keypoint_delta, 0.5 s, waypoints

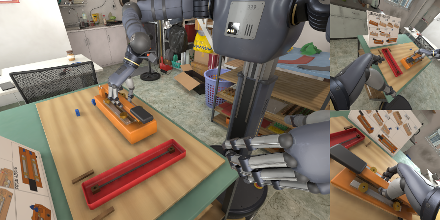R -165 329 577, -2 100 1, -78 -1 -62, 24, tips 16 25 124, 24 64 126, 6 64 126, -10 43 56, -22 42 51. L 148 186 213, -19 57 80, 92 -18 34, 96, tips 15 12 123, 21 -106 124, 4 -106 125, -13 -107 122, -28 -104 102. Base. Camera 441, -2 54 84, 100 3 0

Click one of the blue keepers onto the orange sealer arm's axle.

R500501501512501509490500491t499495500i500509500m500510500r500497505l500498504 L500500500 B500500500
